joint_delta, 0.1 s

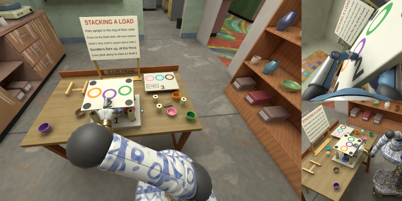R joints -77 49 -21 116 -115 81 -7, 510 341 236, 98 -1 22, 22 1 -98, 72, tips 0 11 130, 49 34 148, -51 34 146. Torso joints 591. Base. Head -6 49. Camera 19 144 738, 66 -7 -75, -10 -99 0

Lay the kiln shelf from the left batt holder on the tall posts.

R503515506492509501504496t500519469i497480501m505480501 B500500500
